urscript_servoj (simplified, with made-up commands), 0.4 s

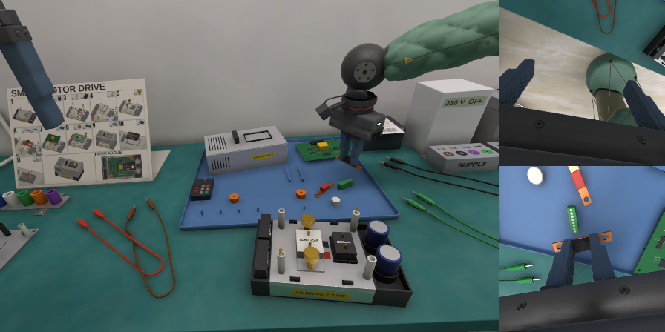R joints 124 30 -121 103 -64 72 130, 755 -75 934, 0 0 -100, 93 36 0, 20. L joints 3 123 22 116 130 -95 33, 531 446 1183, 0 0 -100, 0 -100 0, 110. Torso joints 475. Camera 278 228 1251, 84 -10 -53, -16 -98 -7
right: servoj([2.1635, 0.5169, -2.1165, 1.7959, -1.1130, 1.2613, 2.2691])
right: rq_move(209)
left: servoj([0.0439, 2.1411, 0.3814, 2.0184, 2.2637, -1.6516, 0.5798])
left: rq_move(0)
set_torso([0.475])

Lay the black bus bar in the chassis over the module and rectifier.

right: servoj([2.2047, 0.4942, -2.0305, 1.9069, -1.0826, 1.2856, 2.1099])
right: rq_move(255)
left: servoj([0.0423, 2.1435, 0.3831, 2.0159, 2.2654, -1.6522, 0.5788])
set_torso([0.474])
